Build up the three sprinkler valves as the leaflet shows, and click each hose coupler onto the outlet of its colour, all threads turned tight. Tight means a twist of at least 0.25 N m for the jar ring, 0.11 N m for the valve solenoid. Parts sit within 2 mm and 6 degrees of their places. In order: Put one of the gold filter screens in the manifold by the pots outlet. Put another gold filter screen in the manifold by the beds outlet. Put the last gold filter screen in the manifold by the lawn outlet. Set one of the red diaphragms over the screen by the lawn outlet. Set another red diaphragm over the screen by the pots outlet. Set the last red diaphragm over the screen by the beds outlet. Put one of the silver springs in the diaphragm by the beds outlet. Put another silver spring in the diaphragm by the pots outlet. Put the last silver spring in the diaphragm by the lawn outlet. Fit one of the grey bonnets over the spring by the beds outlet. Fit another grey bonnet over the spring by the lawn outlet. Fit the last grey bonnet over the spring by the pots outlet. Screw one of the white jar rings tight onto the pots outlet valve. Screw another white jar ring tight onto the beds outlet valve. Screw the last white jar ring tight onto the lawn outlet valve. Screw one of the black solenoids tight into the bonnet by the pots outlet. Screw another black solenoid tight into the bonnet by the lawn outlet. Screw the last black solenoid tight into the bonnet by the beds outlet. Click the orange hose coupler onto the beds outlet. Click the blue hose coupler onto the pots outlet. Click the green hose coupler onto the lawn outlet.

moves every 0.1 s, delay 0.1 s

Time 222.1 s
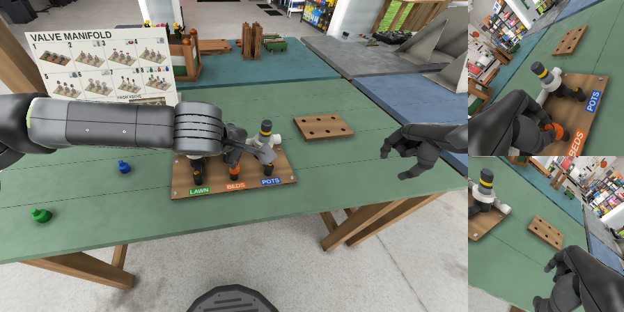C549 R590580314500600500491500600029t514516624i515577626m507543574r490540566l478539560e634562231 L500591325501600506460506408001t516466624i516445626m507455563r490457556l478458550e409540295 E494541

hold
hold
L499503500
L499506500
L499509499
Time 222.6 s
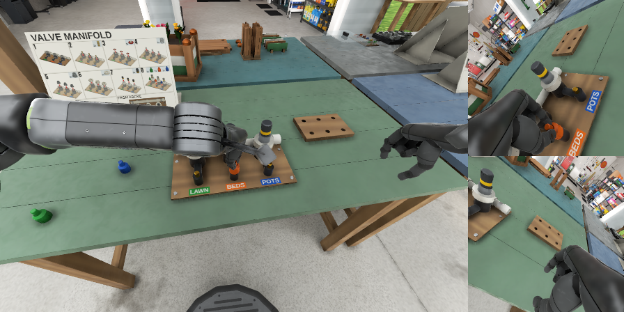C549 R590580314500600500491500600029t514516624i515577626m507543574r490540566l478539560e634562231 L500591325501600506460506409001t516466624i516445626m507455563r490457556l478458550e409540295 E494541

L499511499
L499514499
L499516500t500488497i502513495
L498517500
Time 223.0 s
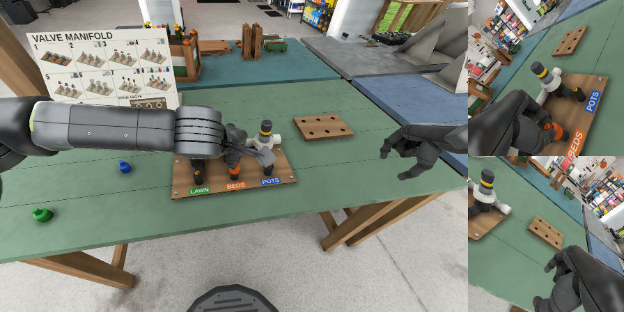C549 R590580314500600500491500600029t514516624i515577626m507543574r490540566l478539560e634562232 L500592326502600507460507409001t516466624i516445626m507455563r490457556l478458550e409541296 E494541

Lt500494499i501507498r500500501l500500501
L498517501m500500502r500500502l501501502
L498516501
R499499502 L498511501m500501503r500501503l501501502e502502501
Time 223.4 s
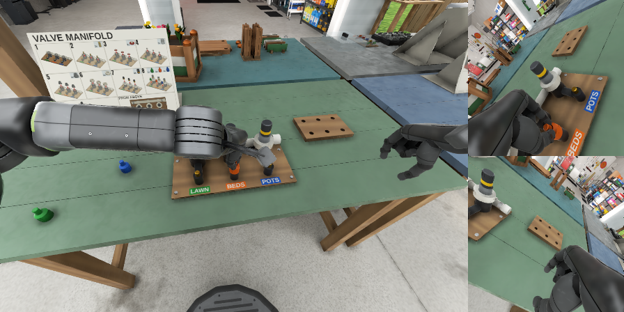C549 R590580315500600500491500600029t514516624i515577626m507543574r490540566l478539560e634562232 L500592326502600507460507409001t515466624i516444626m507455565r490458558l479459552e409542296 E494541

L498505501e501498500
L498500500
L498496500
L498496500t501492498m500500501l500500501
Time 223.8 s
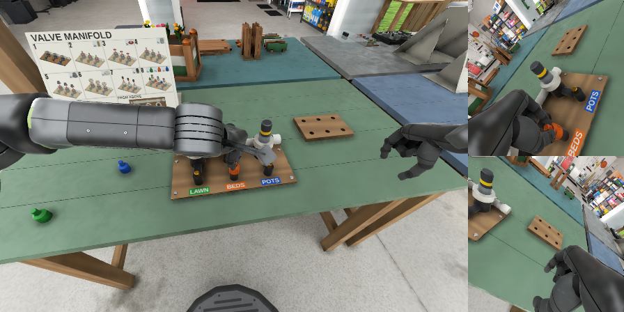C549 R590580314500600500491500600029t514516624i515577626m507543574r490540566l478539560e634562231 L500591325501600505460505408001t515467624i516445626m507456566r490459560l479459553e409540295 E494541

Lt501491497i502509496
Lt500488497i502511496m500500499r500499499l500500499
Lt500487496i502512495m500499498r500499498
Lt500486496i502513495
L499499499i502514495m500499498r499499498l500499498
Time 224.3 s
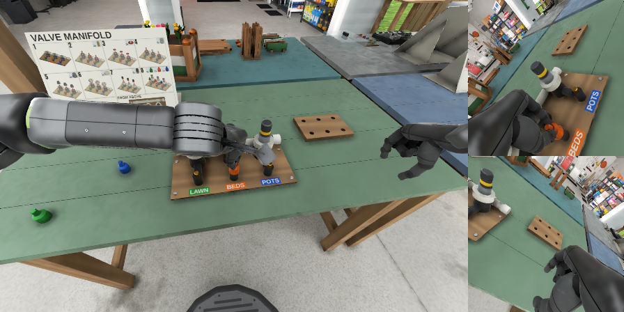C549 R590580314500600500491500600029t514516624i515577626m507543574r490540566l478539560e634562231 L499591325501600506460505408001t516466624i517445626m507455565r490458558l478459553e409540295 E494541

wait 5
Lm500500499r500500499
hold
Lt500490497i501510496
L499498500t500497499i500503499
L499497500t500501500i500499500m500500501r500500501
Lt500501500i500499500
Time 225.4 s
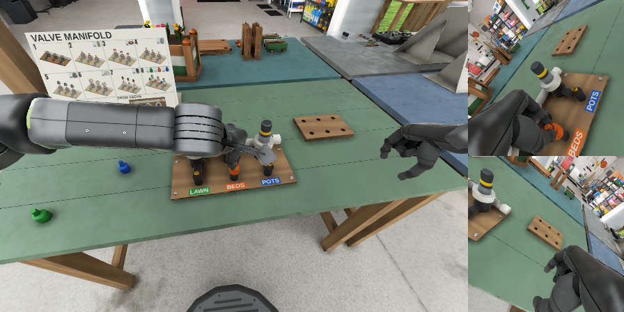C549 R590580314500600500491500600029t514516624i515577626m507543574r490540566l478539560e634562231 L500591325501600506460506408002t516467625i516444626m507455563r490457556l478458551e409540295 E494541

Lt500501500i500498500
Lt500502500i500497500
Lt500506500i500492500m500500502r500501502l500501501
Lt499509500i499489500r500502503l500502504
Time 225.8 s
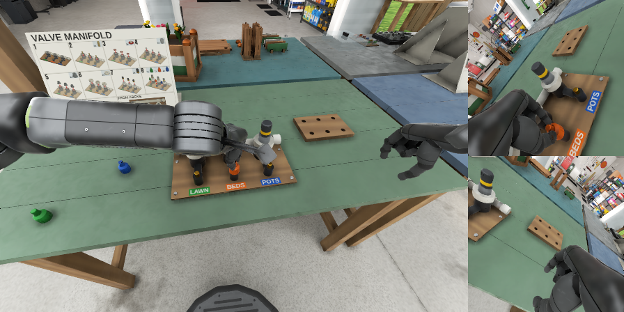C549 R590580314500600500491500600029t514516624i515577626m507543574r490540566l478539560e634562231 L500591325501600506460506408006t516469625i516442626m507455564r490457557l478458551e409540295 E494541

Lt500506500m500502505r500501503l500501503
Lt500501500m499501504r500503504l501501505
Lr500502504l501501504
Lm500500502l501501504
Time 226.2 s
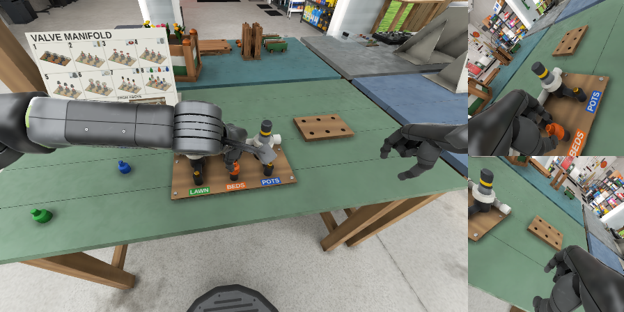C549 R590580314500600500491500600029t514516624i515577626m507543574r490540566l478539560e634562231 L500591325501600506460506408017t515475625i515431626m506456569r490461563l478461557e409540295 E494541

Lm500500502r500500502
L499499499m500500502l500500502
L498497499m500500502r500499501
L497491498m500500502r500499501
L493486496m500500502r500499501
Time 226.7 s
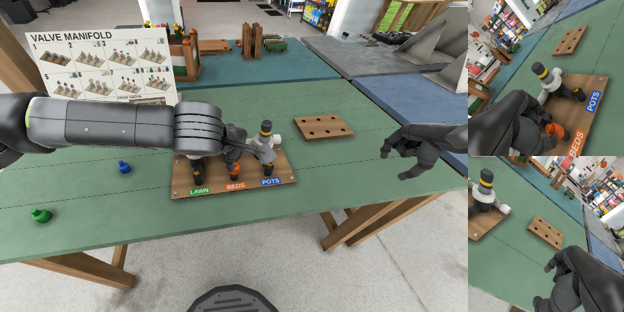C549 R590580314500600500491500600029t514516624i515577626m507543574r490540566l478539560e634562231 L499590325501600506460506408016t516475625i515431626m506456572r490460565l478461560e409539294 E494541

L480488488m500500502
L466492482499500500500
L456496478
L452499479e457501470
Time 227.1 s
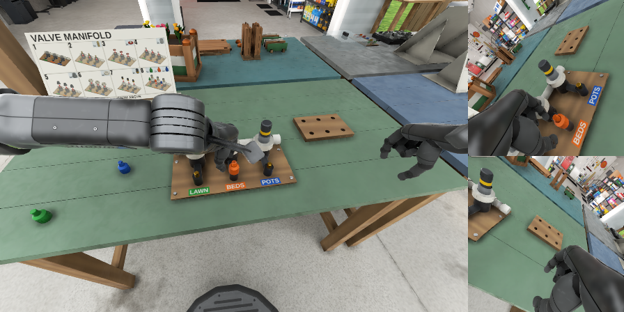C549 R590580314499600500491500600029t514516624i515577626m507543574r490540566l478539560e634562231 L492586321501600505460505408016t516475625i515431626m506457574r490460566l478461560e401538290 E494541

L449502482499500501500e455501464
L448504488
L446505495498500500500
L447507500498500500500
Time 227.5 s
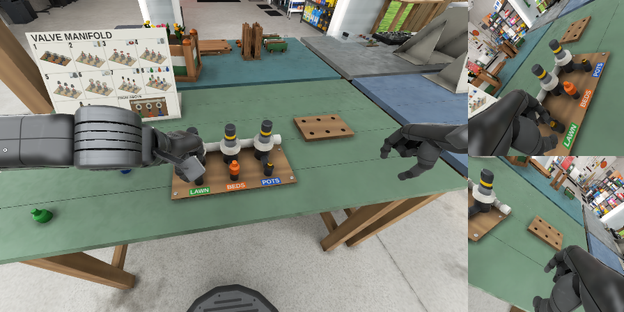C549 R590580314500600500491500600029t514516624i515577626m507543574r490540566l478539560e634562231 L469588314501600505460504408016t516475625i515431626m506457574r490460566l478461560e378541271 E494541

L447506505
L448506509499499501500
L448506514
L450505518499500500500e486506468
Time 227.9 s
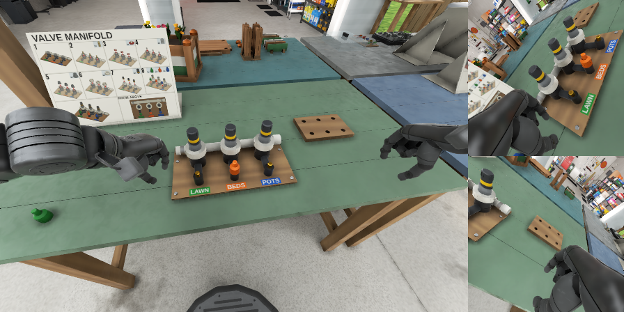C549 R590580314500600500491500600029t514516624i515577626m507543574r490540566l478539560e635562231 L450590316500600503461503408016t516475625i515431626m506457574r490460566l478461560e369545257 E494541

L452503523499500500500e490501475
L453502526e494501483
L458502526499500501500
L464505523
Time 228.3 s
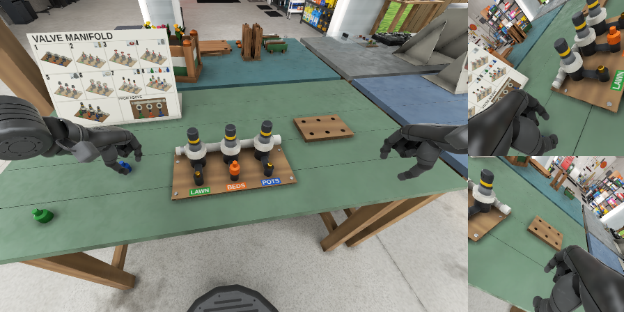C549 R590580314500600500491500600029t514516624i515577626m507543574r490540566l478539560e635562231 L430592325500600502461502408016t516475625i515431626m506457574r490460566l478461560e364547247 E494541

L474505517
L484507510
hold
L499501501
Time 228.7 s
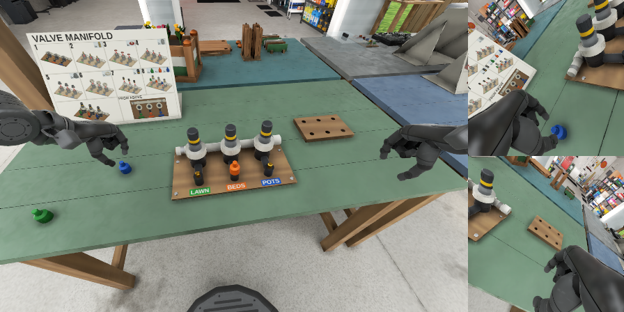C549 R590580314500600500491500600029t514516624i515577626m507543574r490540566l478539560e635562231 L419595332500600500461500408016t516475625i515431626m506457574r490460566l478461560e364549246 E494541

hold
hold
hold
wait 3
L501500500
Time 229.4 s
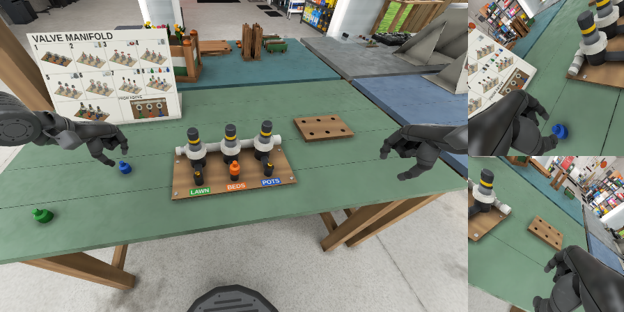C549 R590580314500600500491500600029t514516624i515577626m507543574r490540566l478539560e635562231 L419595332500600501461500408016t516475625i515431626m506457574r490460566l478461560e364549246 E494541

hold
hold
hold
L499505499
L499511499499499499500
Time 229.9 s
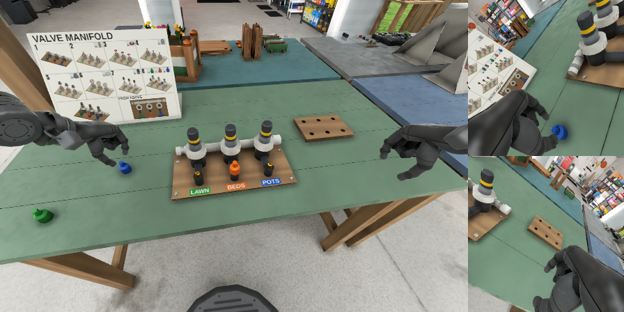C549 R590580314500600500491500600029t514516624i515577626m507543574r490540566l478539560e635562231 L419595333500600501461500408016t516475625i515431626m506457574r490460566l478461560e364549246 E494541

L499515499
L499513500500500500500
L500508500
hold
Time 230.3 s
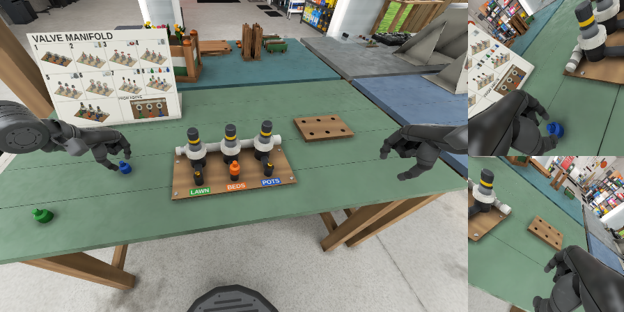C549 R590580314500600500491500600029t514516624i515577626m507543574r490540566l478539560e635562231 L419601332500600500461500408016t516475625i515431626m506457574r490460566l478461560e364551246 E494541

hold
hold
Lt500494500i500507500
hold
Lt499494499i500507499
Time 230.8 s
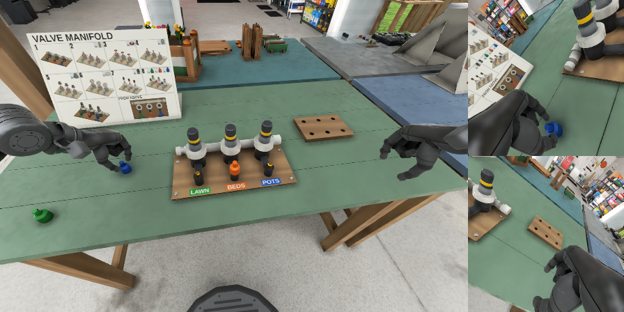C549 R590580314500600500491500600029t514516624i515577626m507543574r490540566l478539560e635562231 L419601332500600500461500408010t516471625i515436626m506457574r490460566l478461560e364551246 E494541

Lt499494499i500507499
Li501506500
hold
Lt501500500i500501500
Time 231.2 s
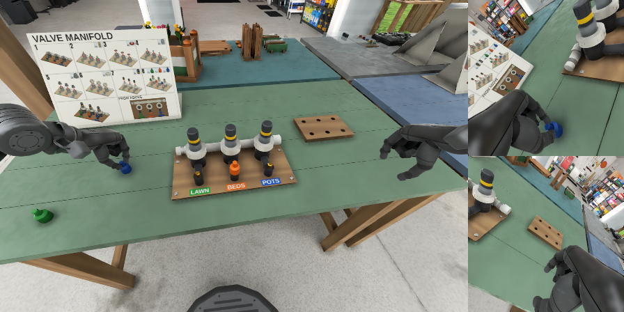C549 R590580314500600500491500600029t514516624i515577626m507543574r490540566l478539560e635562231 L419601332500600500461500408002t515466624i516442626m506457574r490460566l478461560e364551246 E494541

Lt501495499i500505498m500500499r500500499l501500499
Lt501491497i501509496m500500497r500500497l501500497
Lt501489496i502510496
L501496499t501488496i502510496m500500497r500500497l501500497
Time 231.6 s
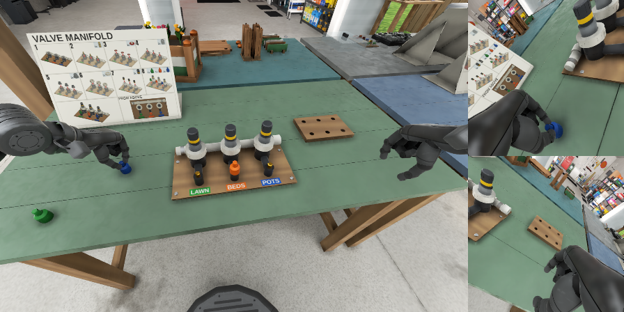C549 R590580314500600500491500600029t514516624i515577626m507543574r490540566l478539560e635562231 L419601332500600500461500408001t515466624i516443625m506456572r490460564l479461558e364551246 E494541

L505489497i502511497m500500497r500500497l501499497
L514483493m500500497
L527480487i501511496m500500497r500500497l500500498
L537479482t502488497i502512496m500500497r500499497l500500498
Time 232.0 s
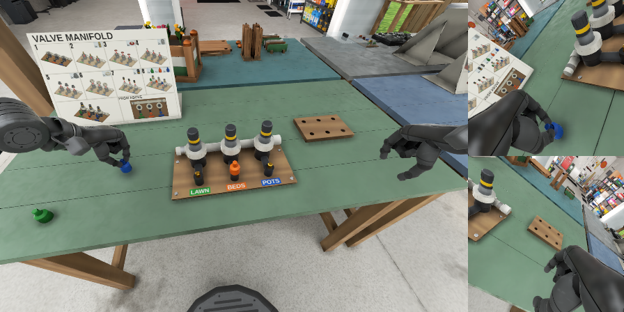C549 R590580314500600500491500600029t514516624i515577626m507543574r490540566l478539560e635562231 L425596330500600500461500408000t515465624i516443626m507456568r490460560l479460555e365549247 E494541

L544479479m500500497l500500498e506488515
L547481479i502511496m500500497r500499498l500499498
L549482479
L550484482i501512495m500499498r500499498l500499499
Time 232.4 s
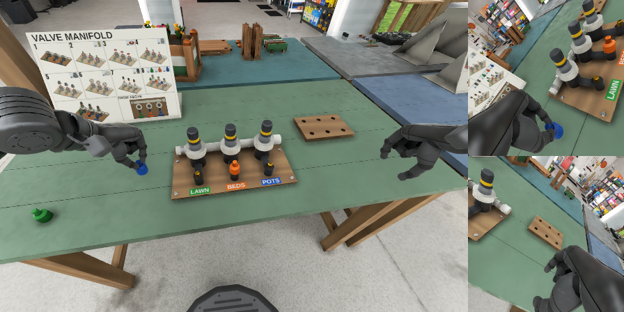C549 R590580314500600500491500600029t514516624i515577626m507543574r490540566l478539560e635562231 L444587321500600500461500408000t515465624i517443626m507456565r490459557l479459552e368544255 E494541

L551488485
L554491489e529482542
L555495493t502488496m500500499r499498499l500499499
L555497496
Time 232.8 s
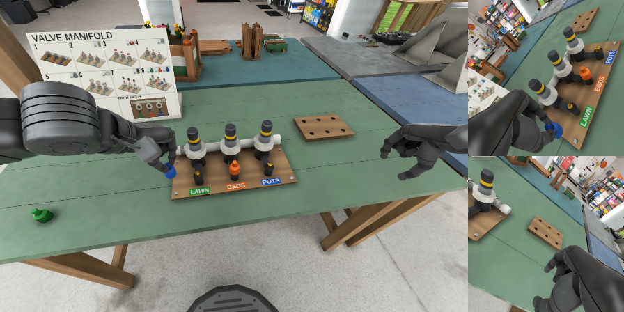C549 R590580314500600500491500600029t514516624i515577626m507543574r490540566l478539560e635562231 L463584316500600500461500408001t515465624i516444625m507455564r490458556l478459552e376540267 E494541

L555499497
L555499498500501499500
L555499498e550489534
L554499499
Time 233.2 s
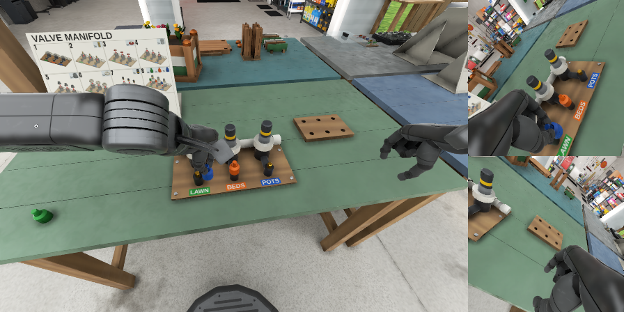C549 R590580314500600500491500600029t514516624i515577626m507543574r490540566l478539560e634562231 L489583315500600500460500408000t515465624i516443625m507455563r490457555l478458551e399534288 E494541

L555499500
L553499505
L551499513e554498517
L545500521e547499512
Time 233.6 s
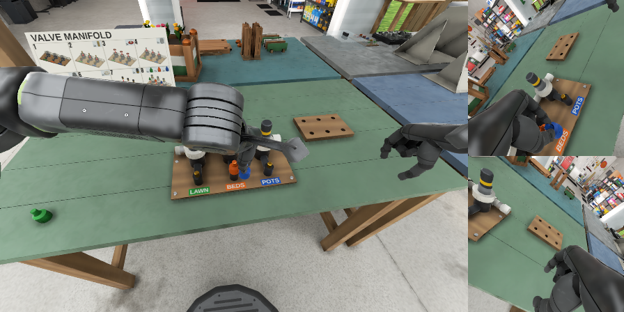C549 R590580314500600500491500600029t514516624i515577626m507543574r490540566l478539560e634562231 L511583317500600500460500408000t515465624i516443625m507455563r490457555l478458551e421532297 E494541

L537500529
L526503528
L515507520
L506508510
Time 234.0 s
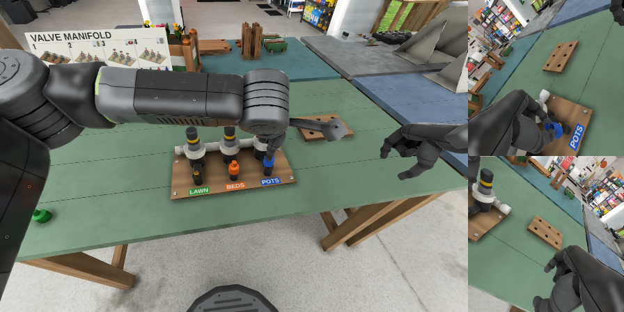C549 R590580314500600500491500600029t514516624i515577626m507543574r490540566l478539560e634562231 L523585327500600499460499408000t515465624i516443625m507455563r490457555l478458551e433534300 E494541

hold
hold
hold
hold
hold
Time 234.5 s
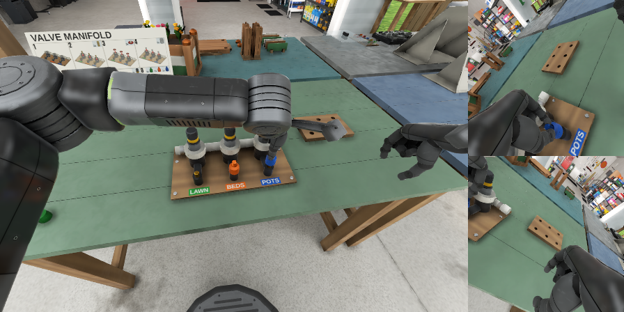C549 R590580314500600500491500600029t514516624i515577626m507543574r490540566l478539560e634562231 L524586329500600500460500408000t515465624i516443625m507455563r490457555l478458551e434535300 E494541

L498499499
L497499499
hold
hold
hold
